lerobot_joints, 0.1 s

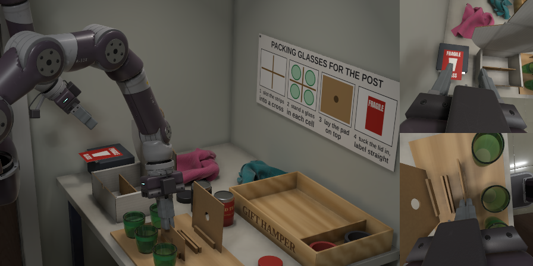R joints -16 55 25 76 -31 34 134, 480 -140 63, -2 -31 -95, -100 2 1, 2. L joints 23 5 54 111 -36 -33 10, 438 274 205, 65 -6 -75, -9 -100 1, 57. Torso joints 852. Base. Camera -139 -1389 838, 46 81 -36, 87 -49 1
{"right_j1.pos": -15.5, "right_j2.pos": 55.5, "right_j3.pos": 24.5, "right_j4.pos": 75.5, "right_j5.pos": -31.2, "right_j6.pos": 34.3, "right_j7.pos": 134.2, "right_grip.pos": 2, "left_j1.pos": 23.3, "left_j2.pos": 5.3, "left_j3.pos": 53.8, "left_j4.pos": 110.8, "left_j5.pos": -36.1, "left_j6.pos": -32.6, "left_j7.pos": 9.6, "left_grip.pos": 61, "t1.pos": 851.8, "forward.pos": 0.0, "left.pos": 0.0, "turn_left.pos": 0.0}

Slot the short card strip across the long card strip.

{"right_j1.pos": -15.5, "right_j2.pos": 54.5, "right_j3.pos": 24.5, "right_j4.pos": 76.2, "right_j5.pos": -31.0, "right_j6.pos": 34.5, "right_j7.pos": 134.0, "right_grip.pos": 0, "left_j1.pos": 23.3, "left_j2.pos": 5.2, "left_j3.pos": 53.9, "left_j4.pos": 110.8, "left_j5.pos": -36.1, "left_j6.pos": -32.6, "left_j7.pos": 9.5, "left_grip.pos": 61, "t1.pos": 852.0, "forward.pos": 0.1, "left.pos": 0.0, "turn_left.pos": 0.0}
